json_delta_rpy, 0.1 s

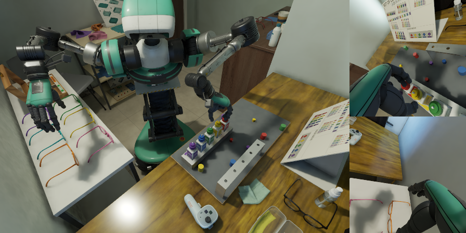R 443 -398 277, 0 0 -100, 100 0 0, 96, tips 15 -12 123, 21 106 124, 4 106 125, -13 107 122, -28 104 102. L 500 207 158, 0 0 -100, -4 -100 0, 42, tips 16 -18 124, 23 -75 126, 6 -75 125, -10 -40 66, -22 -39 59. Base. Camera 987 -66 706, -70 12 -70, 22 97 -5

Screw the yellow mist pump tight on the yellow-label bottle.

{"left": {"position": {"x": -0.2, "y": 0.1, "z": -6.9}, "grip": 0.27, "thumb": {"thumb_x": 0.0, "thumb_y": -6.0, "thumb_z": 0.0}, "index": {"index_x": 0.0, "index_y": 6.0, "index_z": 0.0}, "middle": {"middle_x": 0.0, "middle_y": 6.0, "middle_z": 0.0}}}
